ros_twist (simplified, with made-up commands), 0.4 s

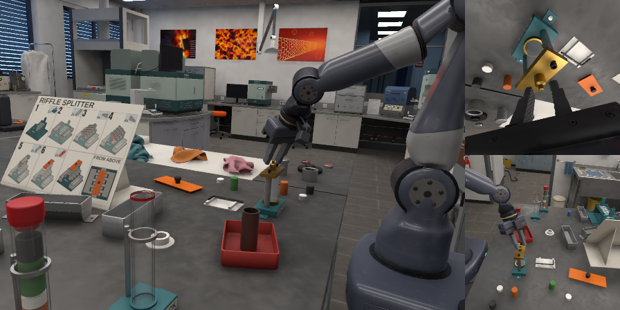R 409 -27 146, 40 -27 -88, 56 83 0, 28. Base. Camera 126 781 341, 44 -87 -22, -89 -46 5

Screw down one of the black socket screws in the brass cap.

twist: {linear: {x: -0.005, y: 0.053, z: 0.055}, angular: {x: 0.31, y: 0.65, z: 0.55}}
gripper: {position: 0.016}
cmd_vel: {linear: {x: 0.000, y: 0.000}, angular: {z: 0.000}}
